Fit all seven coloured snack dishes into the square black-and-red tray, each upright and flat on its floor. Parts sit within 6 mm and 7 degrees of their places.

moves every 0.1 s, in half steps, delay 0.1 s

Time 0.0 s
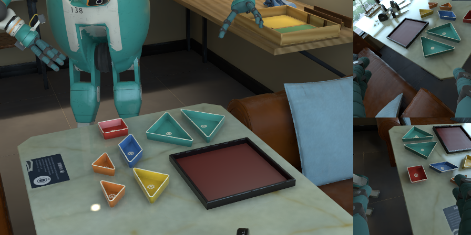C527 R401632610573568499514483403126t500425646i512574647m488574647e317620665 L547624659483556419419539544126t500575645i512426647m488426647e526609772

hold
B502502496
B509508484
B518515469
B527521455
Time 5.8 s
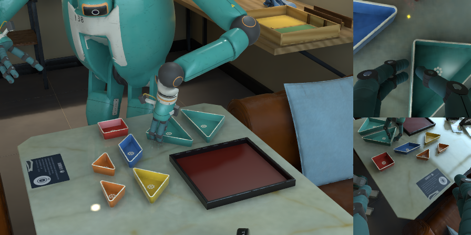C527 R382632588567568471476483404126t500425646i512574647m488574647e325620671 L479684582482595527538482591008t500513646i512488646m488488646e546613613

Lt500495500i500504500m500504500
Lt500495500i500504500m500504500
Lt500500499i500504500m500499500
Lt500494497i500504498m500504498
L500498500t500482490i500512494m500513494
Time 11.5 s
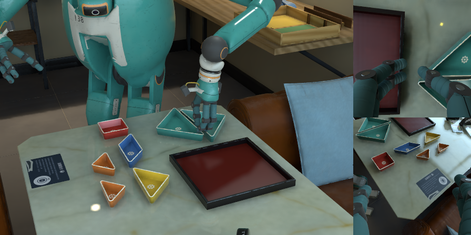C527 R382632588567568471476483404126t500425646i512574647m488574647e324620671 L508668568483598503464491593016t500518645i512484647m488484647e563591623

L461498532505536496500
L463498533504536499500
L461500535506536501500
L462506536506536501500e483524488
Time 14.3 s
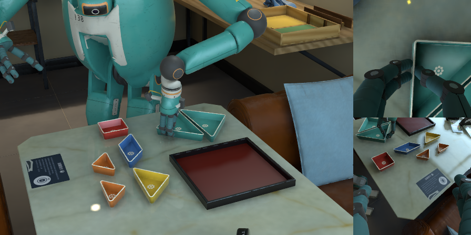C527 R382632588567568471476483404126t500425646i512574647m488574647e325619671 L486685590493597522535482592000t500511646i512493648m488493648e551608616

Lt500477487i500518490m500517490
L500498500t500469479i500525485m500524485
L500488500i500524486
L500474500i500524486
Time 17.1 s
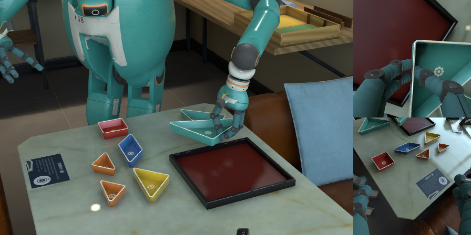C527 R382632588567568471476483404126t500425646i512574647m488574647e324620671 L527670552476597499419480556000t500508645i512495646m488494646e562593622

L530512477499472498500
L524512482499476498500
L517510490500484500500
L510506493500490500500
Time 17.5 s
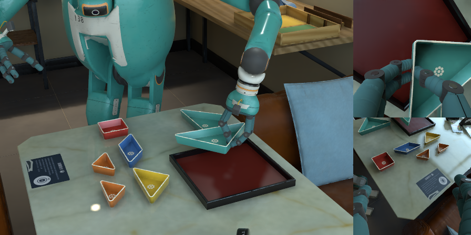C527 R382632588567568471476483404126t500425646i512574647m488574647e324620671 L532672548477597495411481541000t500508645i512495646m488494646e561595621

hold
hold
hold
L501508502
L501516502
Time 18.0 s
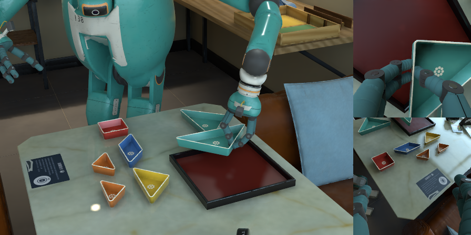C527 R382632588567568471476483404126t500425646i512574647m488574647e324620671 L532673548477597494410481539000t500508645i512495646m488494646e561595621

L500522500500500497500
L499526498
L498528501
L498528501
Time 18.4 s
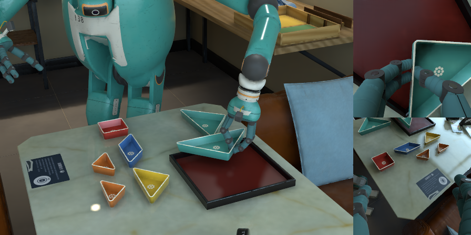C527 R382632588567568471476483404126t500425646i512574647m488574647e324620671 L532677548479598495410482539000t500508645i512495646m488494646e560598621

L500524500
L500520500
L500514500
L500510500t500477487i500519490m500518491
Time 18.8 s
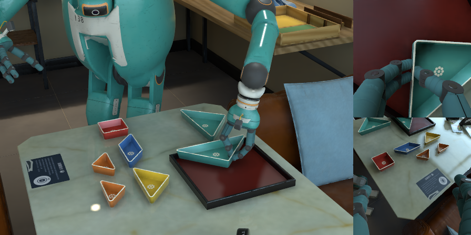C527 R382632588567568471476483404126t500425646i512574647m488574647e324620671 L532683548479598495410482539000t500508645i512495646m488494646e558601620

Lt500492496i500507497m500507497
Lt500501500i500499500m500499500
Lt500502500i500498500m500498500
Lt500503500i500497500m500497500
Lt500503500i500496500m500496500
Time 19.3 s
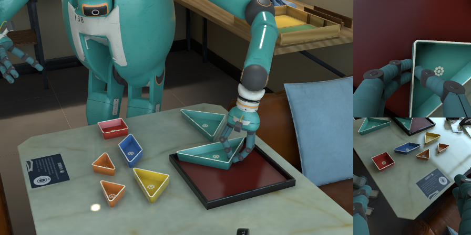C527 R382632588567568471476483404126t500425646i512574647m488574647e324620671 L532684548479598494410482539001t500511646i512493647m488493647e558602620

Lt500508500i500490500m500491500
Lt500505500i500492500m500493500
hold
hold
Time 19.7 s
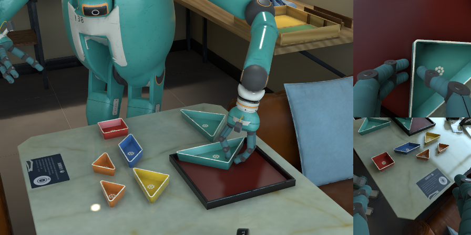C527 R382632588567568471476483404126t500425646i512574647m488574647e324620671 L532684548479598495410482539014t500517645i512485647m488486646e558602620

Lm500499500
hold
L500498500
hold
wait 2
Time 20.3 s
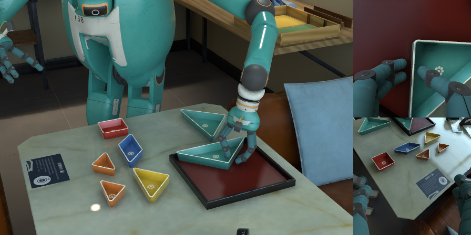C527 R382632588567568471476483404126t500425646i512574647m488574647e324620671 L532684548479598495410482539017t500517645i512483647m488484646e558602620

L500488500
L501476502
L501460504
L499450508498498501500e518472514
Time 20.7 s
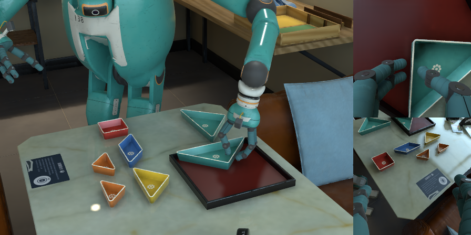C527 R382632588567568471476483404126t500425646i512574647m488574647e324620671 L532679548479598494410482539017t500517645i512483647m488484646e560598621

L500448523
L499456541497498502500
L496474561497498502500
L495486576495496504500
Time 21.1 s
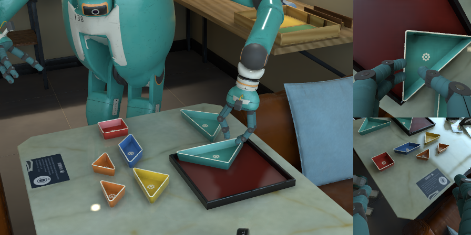C527 R382632588567568471476483404126t500425646i512574647m488574647e325619671 L532670554478597492409482538017t500517645i512483647m488484646e564592626

L494494588495496504500e532464576
L493498593492496503500e528470584
L494504598492496503500e522478586
L493514600495494504500e516486588
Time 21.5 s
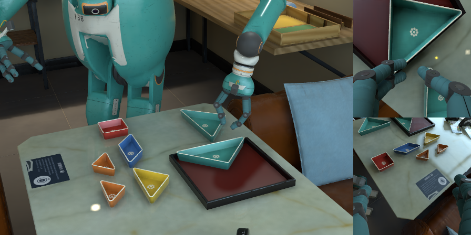C527 R382632588567568471476483404126t500425646i512574647m488574647e325619671 L531669573476596487408482536017t500517645i512483647m488484646e571584642

L493512593494494505500
L494522595495496504500
L494524582495498504500
L494522565497498502500
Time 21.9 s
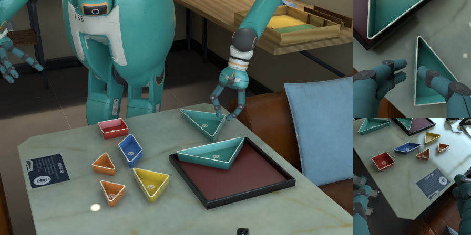C527 R382632588567568471476483404126t500425646i512574647m488574647e325619671 L529673595474595481408481533017t500517645i512483647m488484646e574582665

L495518544498498501500
L498512527
L500506513
hold
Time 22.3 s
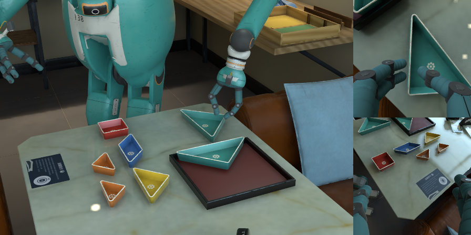C527 R382632588567568471476483404126t500425646i512574647m488574647e325619671 L528676602473594480407481533017t500517645i512483647m488484646e573582671

hold
L500510500
L500520500
L500526500498500501500
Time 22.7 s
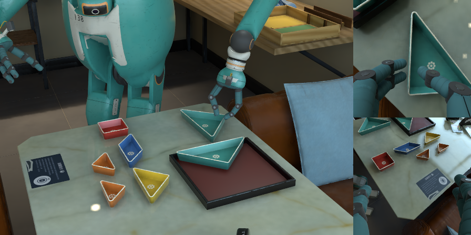C527 R382632588567568471476483404126t500425646i512574647m488574647e325619671 L528677602473594480407481533017t500517645i512483647m488484646e573583671

L500530500
L500528500
L500522500t500496500i500504500m500504500
L500514500t500495500i500505500m500505500
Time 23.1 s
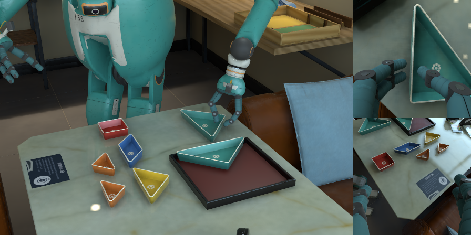C527 R382632588567568471476483404126t500425646i512574647m488574647e325619671 L528684602473594479408480533015t500517645i512484647m488484646e572588671

L500508500t500495500i500505500
Lt500495500i500505500m500505500
Lt500495500i500505500m500505500
Lt500495500i500506500m500505500
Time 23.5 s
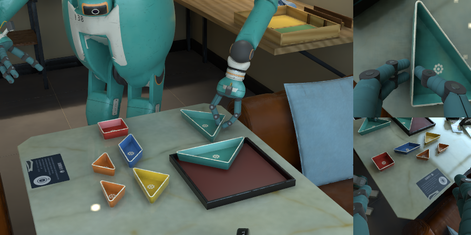C527 R382632588567568471476483404126t500425646i512574647m488574647e325619671 L528685602473594479408481533004t500511646i512489647m488489647e572589670

Lt500501500i500506500m500505500
Lt500494497i500504498m500504498
Lt500482490i500512493m500513493
L500498500t500471482i500519488m500520488
L500486500t500470480i500522487m500522487
